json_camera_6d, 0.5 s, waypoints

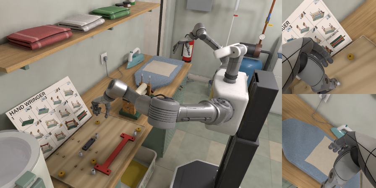R 335 -335 1719, -3 84 54, -93 -21 29, 104, tips 9 -10 133, 25 112 135, 7 113 135, -11 113 131. L -217 112 1166, -5 86 50, 90 25 -34, 39, tips 14 -23 134, 25 -78 135, 7 -78 135, -11 -44 71. Base. Camera 1747, 3 -84 -54
{"right": {"position": [0.335, -0.335, 1.719], "rotation": [-0.354, 0.497, -0.792, -0.935, -0.212, 0.285], "gripper": 0.104, "thumb": [0.009, -0.010, 0.133], "index": [0.025, 0.112, 0.135], "middle": [0.007, 0.113, 0.135], "ring": [-0.011, 0.113, 0.131]}, "left": {"position": [-0.217, 0.112, 1.166], "rotation": [0.423, -0.437, 0.794, 0.905, 0.251, -0.345], "gripper": 0.039, "thumb": [0.014, -0.023, 0.134], "index": [0.025, -0.078, 0.135], "middle": [0.007, -0.078, 0.135], "ring": [-0.011, -0.044, 0.071]}, "base": [0.000, 0.000, 0.000]}

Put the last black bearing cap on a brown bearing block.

{"right": {"position": [0.335, -0.335, 1.719], "rotation": [-0.355, 0.499, -0.791, -0.935, -0.212, 0.285], "gripper": 0.104, "thumb": [0.009, -0.010, 0.133], "index": [0.025, 0.112, 0.135], "middle": [0.007, 0.113, 0.135], "ring": [-0.011, 0.113, 0.131]}, "left": {"position": [-0.275, 0.206, 1.142], "rotation": [0.424, -0.480, 0.768, 0.905, 0.247, -0.345], "gripper": 0.041, "thumb": [0.014, -0.022, 0.134], "index": [0.026, -0.079, 0.135], "middle": [0.007, -0.079, 0.135], "ring": [-0.011, -0.043, 0.071]}, "base": [0.000, 0.000, 0.000]}
